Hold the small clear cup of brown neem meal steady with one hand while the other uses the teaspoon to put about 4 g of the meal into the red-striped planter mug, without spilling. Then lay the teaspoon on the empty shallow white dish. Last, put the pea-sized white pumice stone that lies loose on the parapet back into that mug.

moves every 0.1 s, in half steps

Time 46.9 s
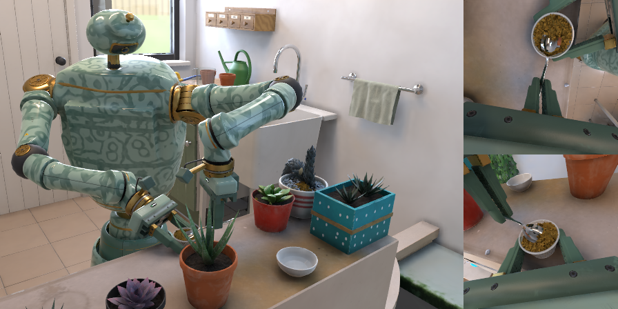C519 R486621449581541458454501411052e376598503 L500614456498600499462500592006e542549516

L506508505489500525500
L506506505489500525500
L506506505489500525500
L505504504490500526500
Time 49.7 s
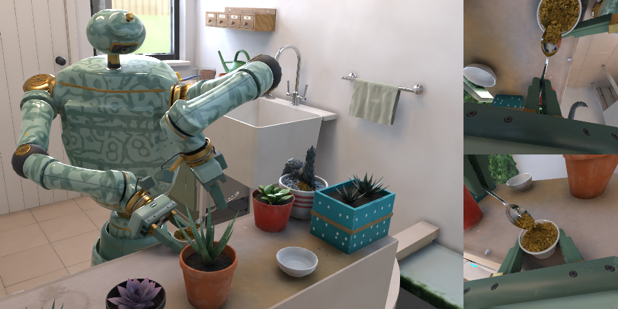C519 R485621449581541458454501411052e376598503 L502601457541590518461499592006e522533503

L490486496512502471500e441486464
L490500496510502480500e461504471
L488512495505500488500e477514477
L490518496
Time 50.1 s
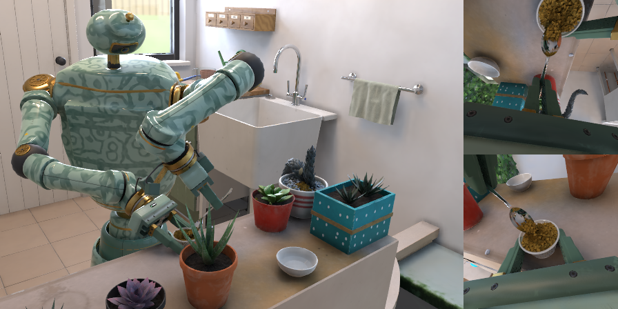C519 R485621449581541458454501411052e376598503 L500601455555580523462499592006e513533496

L489522498
L489522498
L491520498497500503500
L496516499495500509500
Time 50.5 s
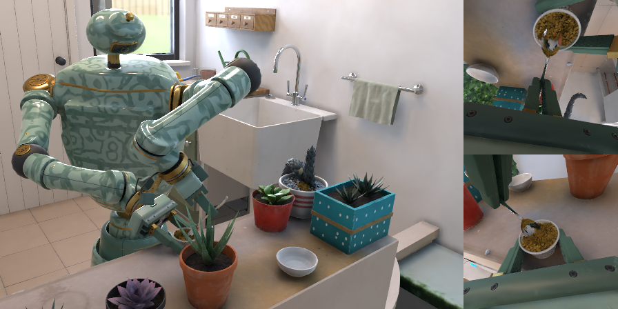C519 R485621449581541458454501411052e376597503 L497605454554581523462500592006e512536494

L499516502494500516500
L500516503491500522500
L502516501489500525500
L503516503489500525500
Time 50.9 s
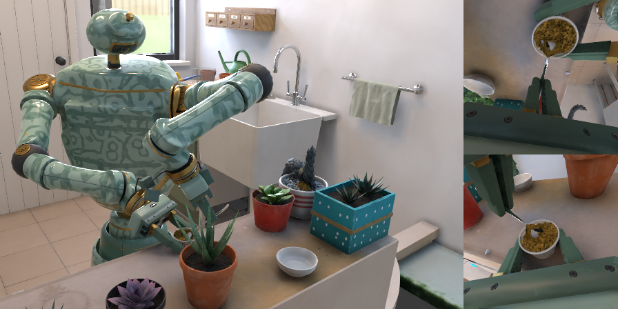C519 R485621449581541458454501411052e376598503 L497609454541589517462500593006e520539498

L502514504489500525500
L502512504487500526500
L505512504487500526500
L505510504490500526500
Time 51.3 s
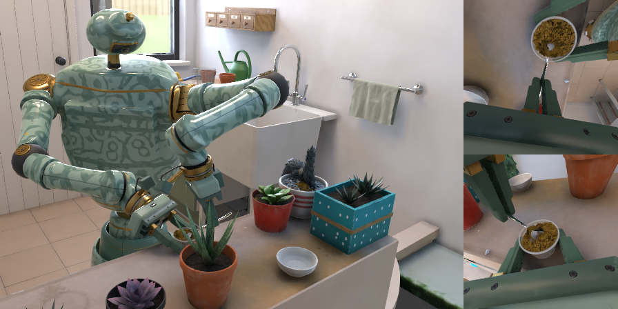C519 R485621449581541458454501411052e376597503 L498612455523597509462500593006e531544505

L505510504490500526500
L505508504489500525500
L505508504489500525500
L503506503489500525500
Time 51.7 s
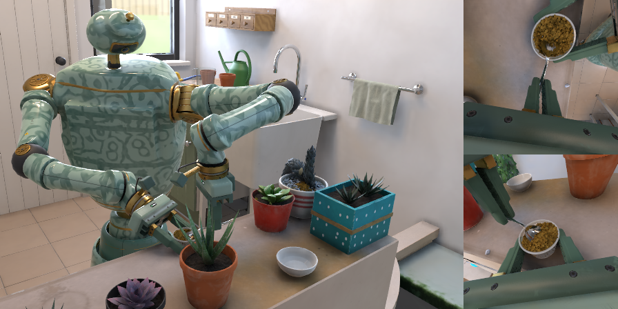C519 R485621449581541458454501411052e376597503 L499614455504600502462500593006e540550513

L505506504490498526500
L505504504489498528500
L505502504487500526500
L505498504490500523500
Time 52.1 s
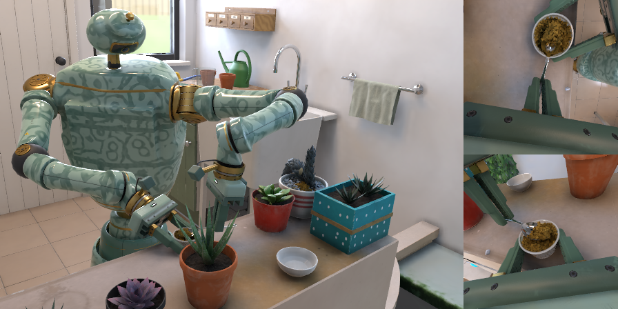C519 R485621449581541458454501411052e376597503 L500616456486599495462500592006e547556522

L506494502491500522500
L504490501492500515500
L502488501494500510500
L499492502498500506500
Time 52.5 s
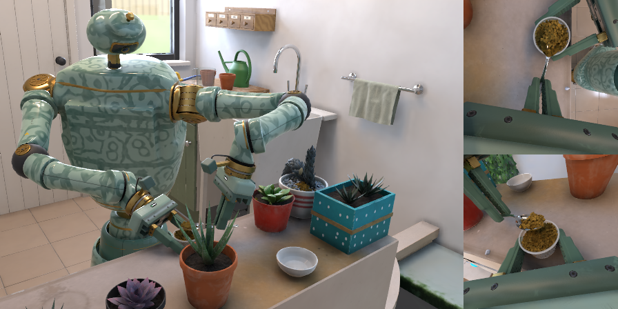C519 R485621449581541458454501411052e376597503 L501614456472595488462500592006e550560528

hold
hold
hold
hold
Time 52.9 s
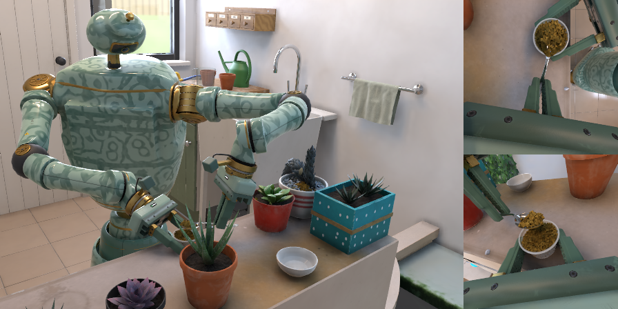C519 R485621449581541458454501411052e376598503 L501614456471595488462500592006e550560528

L503488505500498500500
L505476510499496502500
L506466511499494502500
L508460512500492503500
